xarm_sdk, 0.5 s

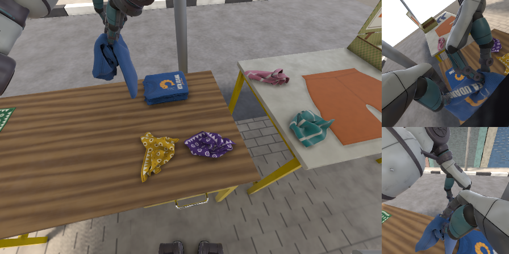R 753 283 1146, -15 54 -82, 97 26 -1, 1, tips 21 51 151, 31 72 154, 5 73 154. L 878 315 1132, -5 20 -98, -25 95 20, 0, tips 25 -50 152, 28 -72 155, 6 -67 153. Base. Head 0 56. Camera 197 0 1407, 56 0 -83, 0 -100 0
right.set_servo_cartesian([753.4, 282.8, 1145.8, -179.6, -34.4, 104.9])
right.set_gripper_position(6)
right.move_thumb(20.5, 51.4, 150.6)
right.move_index(31.0, 72.3, 154.3)
right.move_middle(5.1, 72.9, 154.0)
left.set_servo_cartesian([877.6, 315.3, 1131.7, 168.2, 0.2, -165.5])
left.set_gripper_position(0)
left.move_thumb(24.7, -50.1, 151.9)
left.move_index(28.1, -71.6, 154.9)
left.move_middle(6.2, -67.3, 153.3)
base.move(0.0, 0.0, 0.0)
head.move(-0.1, 56.0)

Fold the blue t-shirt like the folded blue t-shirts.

right.set_servo_cartesian([756.2, 294.0, 1143.4, -179.8, -34.7, 102.4])
right.set_gripper_position(0)
right.move_thumb(24.2, 69.6, 143.3)
right.move_index(29.6, 55.4, 147.4)
right.move_middle(5.8, 65.0, 150.4)
left.set_servo_cartesian([881.6, 321.9, 1129.8, 167.7, 0.4, -167.9])
left.move_thumb(24.4, -71.3, 142.7)
left.move_index(28.7, -52.3, 147.0)
left.move_middle(6.6, -61.1, 150.1)
